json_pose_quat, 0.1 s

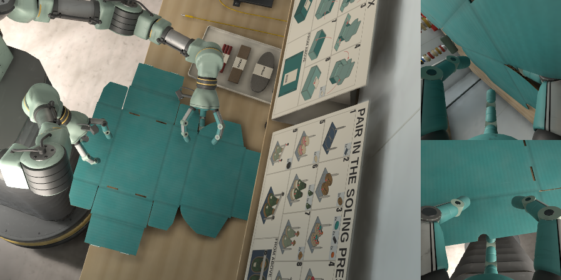R 373 15 109, 51 -3 -86, -46 -86 -24, 74, tips 0 -45 147, 39 23 147, -39 22 146. L 639 165 56, 19 -80 -57, -18 54 -82, 73, tips 0 44 147, 39 -22 146, -39 -22 146. Base. Camera 804 -390 1593, -8 34 -94, 94 33 4
{"right": {"position": [0.373, 0.015, 0.109], "rotation": [0.058, -0.929, 0.262, -0.256], "gripper": 0.074, "thumb": [0.000, -0.045, 0.147], "index": [0.039, 0.023, 0.147], "middle": [-0.039, 0.022, 0.146]}, "left": {"position": [0.639, 0.165, 0.056], "rotation": [0.044, -0.126, 0.876, -0.464], "gripper": 0.073, "thumb": [0.000, 0.044, 0.147], "index": [0.039, -0.022, 0.146], "middle": [-0.039, -0.022, 0.146]}, "base": [0.000, 0.000, 0.000]}

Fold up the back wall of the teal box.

{"right": {"position": [0.369, 0.015, 0.070], "rotation": [0.057, -0.929, 0.262, -0.256], "gripper": 0.073, "index": [0.038, 0.022, 0.147]}, "left": {"index": [0.039, -0.023, 0.146]}}
